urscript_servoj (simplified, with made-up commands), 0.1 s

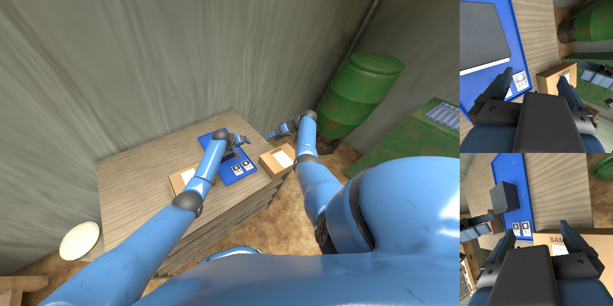R joints 36 47 47 40 -99 -39, 636 -447 965, 29 57 -77, 21 -82 -53, 94. L joints -35 43 55 20 -62 25, 634 -249 967, 29 -57 -77, -19 -82 54, 94. Torso joints 711. Base. Head -17 52. Camera 104 -20 1630, 59 -18 -79, -29 -96 0
right: servoj([0.6341, 0.8142, 0.8187, 0.6962, -1.7246, -0.6775])
right: rq_move(1)
left: servoj([-0.6090, 0.7456, 0.9580, 0.3429, -1.0905, 0.4416])
left: rq_move(0)
set_torso([0.711])
set_base([0.000, 0.000, 0.0000])
set_head([-0.2985, 0.9068])

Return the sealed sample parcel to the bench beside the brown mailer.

right: servoj([0.6381, 0.8121, 0.8235, 0.6987, -1.7289, -0.6788])
left: servoj([-0.6133, 0.7447, 0.9617, 0.3375, -1.0916, 0.4467])
set_base([-0.011, -0.015, 0.0111])
